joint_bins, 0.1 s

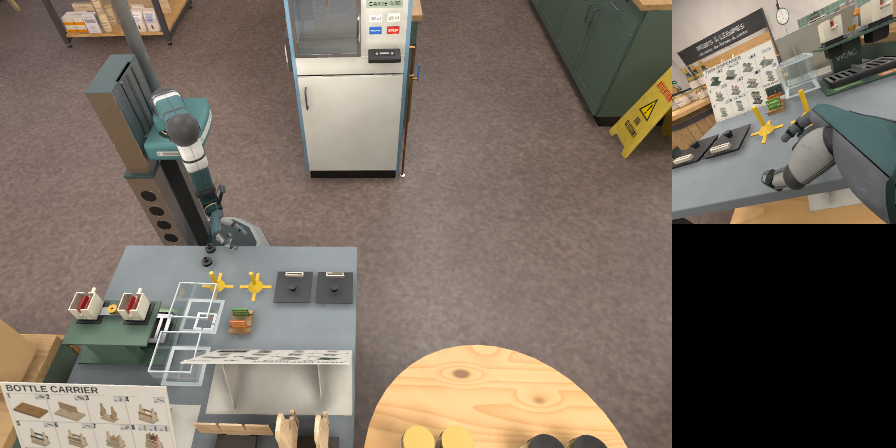R joints 60 67 134 -90 73, 321 -371 819, 84 -29 -46, -33 -94 0, 34, tips 15 13 124, 15 81 125, 6 44 75. Torso joints 664. Base. Camera 775 -1346 2067, -6 64 -76, 100 4 -5

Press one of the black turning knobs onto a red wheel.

128 128 128 128 128 92 128 128 128 128 128 128 128 128 128 128 128 128 128
